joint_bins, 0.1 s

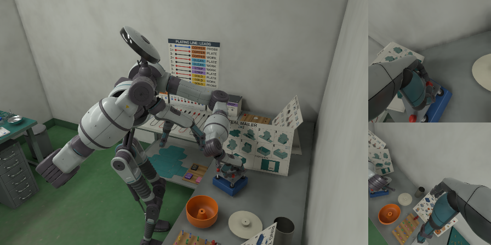R joints 123 111 -63 123 100 -92 14, 348 -579 574, 1 0 -100, 100 0 1, 119, tips 21 -14 152, 30 130 154, 6 130 155. L joints 90 -2 -97 95 39 -108 114, 578 -244 131, 2 9 -100, -94 -34 -5, 3, tips 25 -41 133, 27 -73 135, 9 -56 79. Torso joints 524. Base. Camera 460 -1360 1127, -11 86 -51, 99 11 -3

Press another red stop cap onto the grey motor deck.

128 128 128 128 128 128 128 255 128 128 128 128 128 128 128 128 128 127 128 127 127 127 129 128 0 127 128 128 128 128 128 128 128 128 128 128 128 128
